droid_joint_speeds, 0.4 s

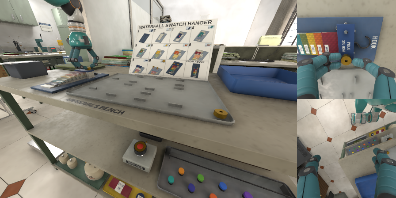R joints 116 94 -39 137 134 -107 -8, 286 -240 256, 0 -1 -100, 0 100 -1, 126, tips 0 -75 146, 12 74 147, -12 74 147. L joints 100 126 -96 100 -71 68 9, 333 607 51, 0 -1 -100, 95 30 0, 24, tips 0 21 129, 12 -19 130, -12 -20 131. Torso joints 367. Base. Camera 161 61 139, 66 60 -45, 67 -74 0

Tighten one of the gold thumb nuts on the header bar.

[0.01, 0.00, 0.01, -0.01, 0.01, -0.01, 0.00, 0.00, 0.000, 0.000, 0.000, 0.000, 0.000, 0.000, 0.000, 0.000, 0.000, -0.20, 0.01, 0.15, 0.01, 0.07, -0.06, 2.20, 0.81, 0.000, 0.000, 0.000, 0.000, 0.000, 0.000, 0.000, 0.000, 0.000, -0.003, 0.000, 0.000, 0.000]
